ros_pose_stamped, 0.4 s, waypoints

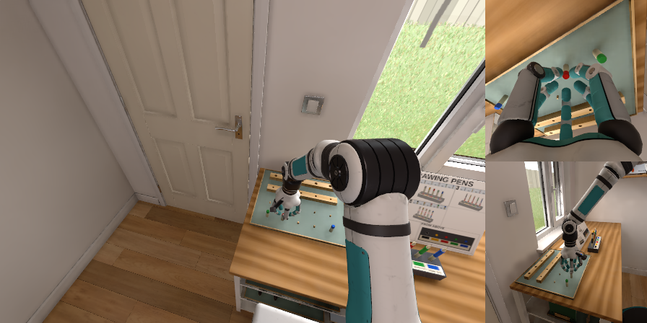R 565 181 73, 0 0 -100, 99 14 0, 28, tips 0 -22 146, 21 -7 147, 13 18 146, -13 18 146, -21 -7 146. Base. Camera 22 211 845, 70 21 -68, 28 -96 0
pose: {position: {x: 0.5648, y: 0.1809, z: 0.0732}, orientation: {x: 0.655, y: 0.756, z: 0.000, w: 0.001}}
gripper: {position: 0.0284}
thumb: {thumb_x: 0.0000, thumb_y: -0.0219, thumb_z: 0.1461}
index: {index_x: 0.0209, index_y: -0.0067, index_z: 0.1466}
middle: {middle_x: 0.0131, middle_y: 0.0180, middle_z: 0.1465}
ring: {ring_x: -0.0130, ring_y: 0.0182, ring_z: 0.1461}
little: {little_x: -0.0213, little_y: -0.0071, little_z: 0.1464}
base: {forward: 0.0000, left: 0.0000, turn_left: 0.000}

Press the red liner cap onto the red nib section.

pose: {position: {x: 0.5650, y: 0.1808, z: 0.0696}, orientation: {x: 0.655, y: 0.756, z: 0.000, w: 0.001}}
gripper: {position: 0.0270}
thumb: {thumb_x: 0.0000, thumb_y: -0.0204, thumb_z: 0.1461}
index: {index_x: 0.0195, index_y: -0.0063, index_z: 0.1466}
middle: {middle_x: 0.0122, middle_y: 0.0165, middle_z: 0.1464}
ring: {ring_x: -0.0126, ring_y: 0.0173, ring_z: 0.1461}
little: {little_x: -0.0198, little_y: -0.0066, little_z: 0.1463}
base: {forward: 0.0001, left: 0.0000, turn_left: 0.000}
